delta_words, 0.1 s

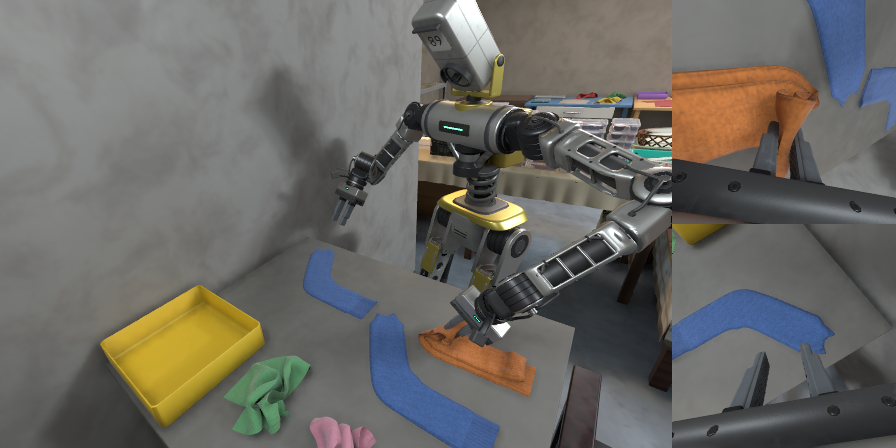R -31 492 994, -48 82 -31, -53 0 84, 36. L 227 594 572, -38 83 41, -55 -56 62, 13. Base. Camera 637, -4 45 89, 100 8 0

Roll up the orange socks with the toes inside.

R right 0 L right 6 down 3 near 7 tipaway 4 ccw 5 tipleft 4 close 1 B500500500
